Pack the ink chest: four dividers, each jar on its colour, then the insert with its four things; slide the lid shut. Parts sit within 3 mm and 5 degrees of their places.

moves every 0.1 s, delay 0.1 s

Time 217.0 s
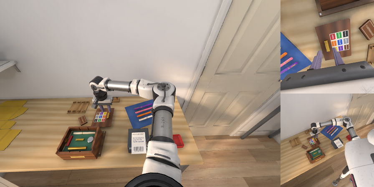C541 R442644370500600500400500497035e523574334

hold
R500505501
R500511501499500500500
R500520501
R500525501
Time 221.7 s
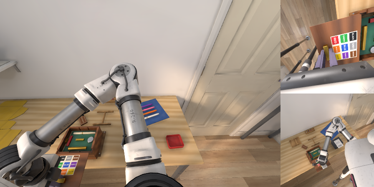C541 R419635273500600500497500600013e484552330

hold
hold
R500500501
R500502502
R499503502
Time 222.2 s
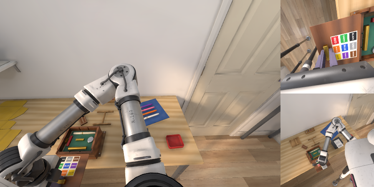C541 R419636273500600500497500600013e484552330

R499504503
R499504503
R500504503
R499504503
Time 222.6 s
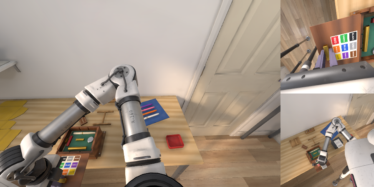C541 R419637275500600500497500600013e484553330

R499504504
R499504504
R500503505
R500502506
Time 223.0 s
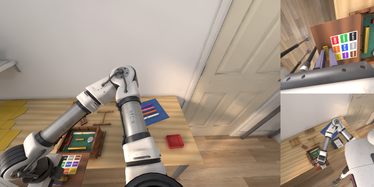C541 R419639276500600500497500600013e485554330

R500501506
R500501506
R500501505
R500501506
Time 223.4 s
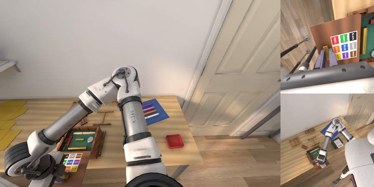C541 R419640278500600500497500600013e486555331

R499500506
R499500506499500500500
R500500505
R500500505
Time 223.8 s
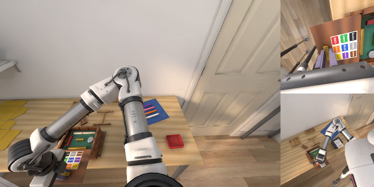C541 R418640281500600500497500600013e488555331

R500500505
hold
hold
hold
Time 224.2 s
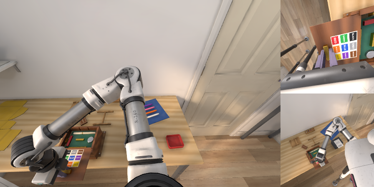C541 R418640282500600500497500600013e489555332

R500500505
R499500511
R499500521
R499501529
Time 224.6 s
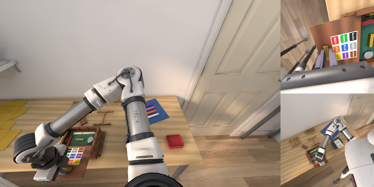C541 R418640287500600499497501600013e491555332

R499501534
R499501535500500500500
R499501535
R499501533
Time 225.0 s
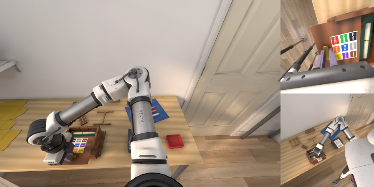C541 R418640301500600499497501600013e498556333

R499501526
R499501519
R500501512
R500501508
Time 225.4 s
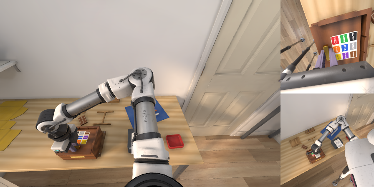C541 R418640309500600499497501600014e500557333

R500501504
R500501502
hold
hold
R500500500500500500500
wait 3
R500500500500500500513
hold
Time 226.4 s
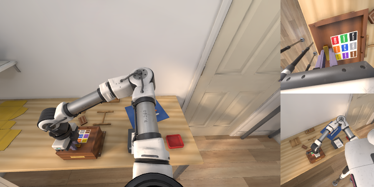C541 R418640309500600499497501600013e501557333

hold
hold
R500500500
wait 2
R500496501
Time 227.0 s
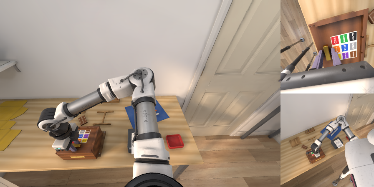C541 R418640310500600499497501600026e501557333

R500489500
R500478499
R500468495500500500540
R500459490500500500540
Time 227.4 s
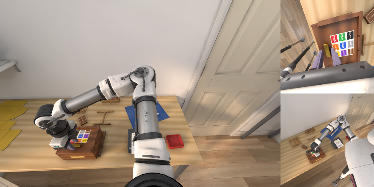C541 R418632309500600499497501600026e502553332

R500453486500500500540e504493498
R500455485500500500540e502497499
R500463487500500500531e500494498
R500475491e499494498
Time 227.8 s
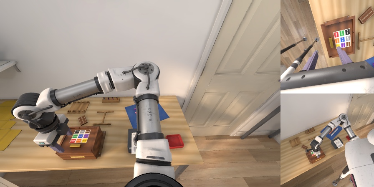C541 R418616304500600499497501600066e503551331

R500484494e498501500
R500493498
hold
hold
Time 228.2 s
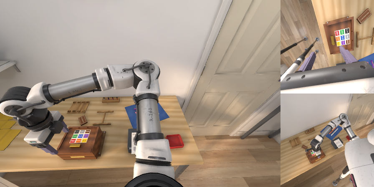C541 R418610302500600499497501600080e503549331

hold
hold
hold
hold
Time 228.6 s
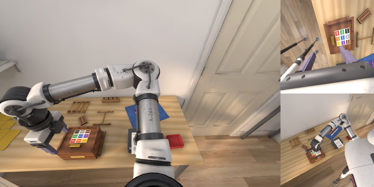C541 R418610302500600499497501600080e503549331

hold
hold
hold
hold
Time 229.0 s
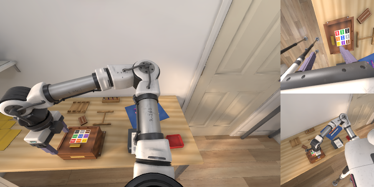C541 R418610302500600499497501600080e503549331

done
